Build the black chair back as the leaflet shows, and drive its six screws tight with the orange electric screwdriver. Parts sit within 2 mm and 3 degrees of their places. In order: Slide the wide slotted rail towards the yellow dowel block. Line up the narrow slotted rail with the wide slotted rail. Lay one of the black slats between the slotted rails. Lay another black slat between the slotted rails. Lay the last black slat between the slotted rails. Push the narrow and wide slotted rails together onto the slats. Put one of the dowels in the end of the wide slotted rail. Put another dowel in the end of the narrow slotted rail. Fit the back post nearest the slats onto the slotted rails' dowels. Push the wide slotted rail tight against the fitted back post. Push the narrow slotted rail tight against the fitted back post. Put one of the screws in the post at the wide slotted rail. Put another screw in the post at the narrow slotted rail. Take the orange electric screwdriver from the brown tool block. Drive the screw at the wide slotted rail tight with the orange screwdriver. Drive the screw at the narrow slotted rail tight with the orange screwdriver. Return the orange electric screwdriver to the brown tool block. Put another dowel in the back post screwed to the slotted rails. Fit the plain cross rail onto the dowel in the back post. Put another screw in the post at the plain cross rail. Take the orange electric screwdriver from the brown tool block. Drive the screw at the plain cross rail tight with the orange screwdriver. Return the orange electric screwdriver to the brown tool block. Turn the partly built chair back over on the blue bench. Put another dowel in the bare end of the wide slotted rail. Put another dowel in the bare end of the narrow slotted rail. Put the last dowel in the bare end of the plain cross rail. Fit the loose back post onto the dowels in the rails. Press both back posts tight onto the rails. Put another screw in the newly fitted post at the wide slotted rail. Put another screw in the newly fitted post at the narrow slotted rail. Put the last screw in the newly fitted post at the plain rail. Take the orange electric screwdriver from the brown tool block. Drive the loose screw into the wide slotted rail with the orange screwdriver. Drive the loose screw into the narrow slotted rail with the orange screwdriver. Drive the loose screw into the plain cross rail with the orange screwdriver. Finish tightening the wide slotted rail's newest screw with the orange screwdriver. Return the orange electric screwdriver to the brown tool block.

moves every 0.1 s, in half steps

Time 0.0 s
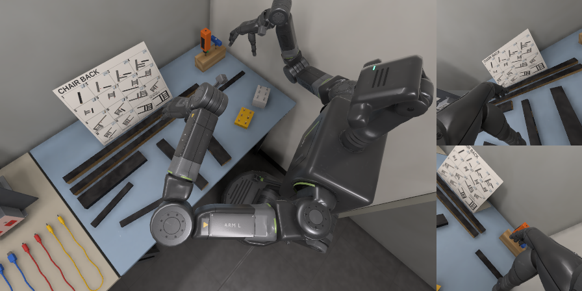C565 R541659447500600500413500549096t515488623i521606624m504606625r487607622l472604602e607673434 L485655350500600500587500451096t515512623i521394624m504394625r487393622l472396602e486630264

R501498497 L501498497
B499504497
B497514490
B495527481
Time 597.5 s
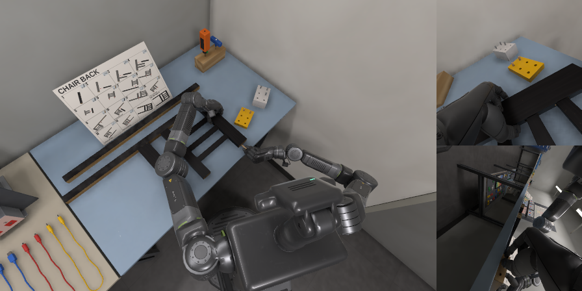C565 R553729356432536564431500428000t516536625i516554626m507545563r489543556l478541551e670707309 L516728398515598485428500430035t515487624i515419625m506456571r490460563l479461556e472686315

Lm500500497
Lm500500497r500500497l500500498
Lm500500497r500500497l500500498
hold
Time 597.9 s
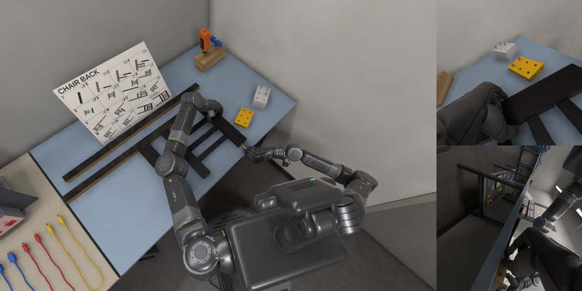C565 R553729356432536564431500428000t516536625i516554626m507545563r489543556l478541551e670707309 L516728398515598485428500430034t514487624i514419625m506456567r490460559l479460553e472686316

Lm500500497r500499497l500499498
R497498499
hold
Lm500499498r500499499l500499499
R499498498
hold
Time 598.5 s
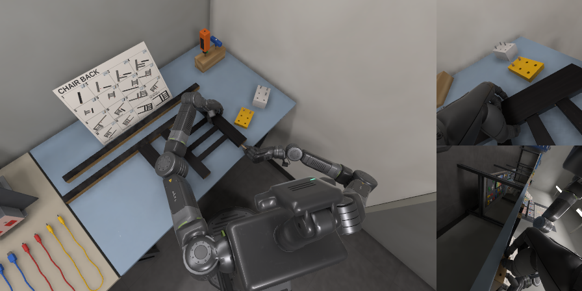C565 R553729357432536564431500428000t516536625i516554626m507545563r489543556l478541551e669708309 L516728398515598485428500430035t514487624i514419625m506455563r490458557l478458551e473686316

Lr500499499
R498498501
R494498502
R494498502
R494498502
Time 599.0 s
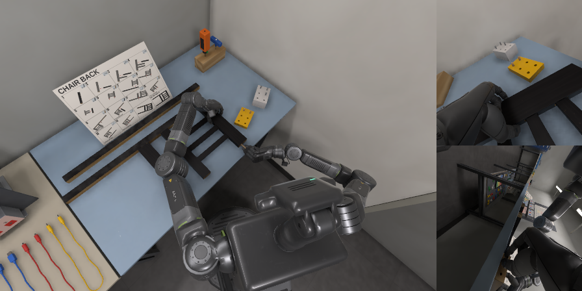C565 R552729357432536564431500428000t516536625i516554626m507545563r489543556l478541551e669708309 L516728398515598485428500430035t514487624i514419625m506455563r490457556l478458551e473686316

R494498502
R494498502
R494498502
R493498503
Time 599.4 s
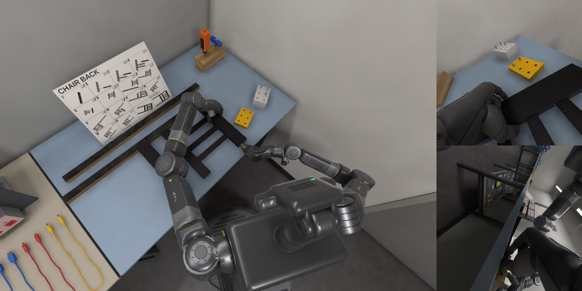C565 R551729358432536564431500428000t517536625i516553626m507545563r489543556l478541551e668709310 L516728398514598485428500430035t514487624i514419625m506455563r490457556l478458551e473686316

hold
hold
Rt499510497
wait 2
Rt500505499i501496499 Lt501483498i502517498
Rt501500500i500499500 Lt501500500i500501500
Rt500499500i500501500 Lt500501500i500499500
Rt500498500i500502500 Lt500501500i500499500
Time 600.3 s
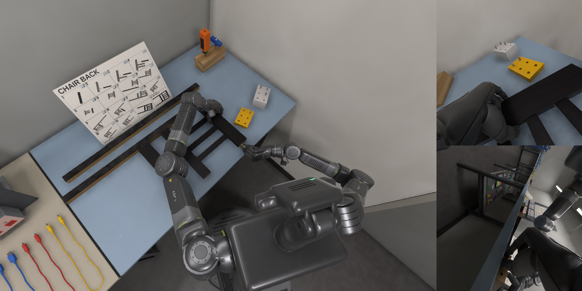C565 R551729358432536564431500428000t518535625i517553626m507545563r489543556l478541551e667709310 L516728398515598485428500430037t513488624i513417625m506455563r490457556l478458551e472686316

Rt500498500i500502500 Lt500501500i500498500
Rt500497500i500503500 Lt500502500i500498500
Rt499493499i499510499m500498503r500500503l500500502 Lt501509500i501492500m500501504r500500503l500500502
Rt498495499m500498505r500499504l500499503 Lt501511500i501491500m500502507r500501504l500501503
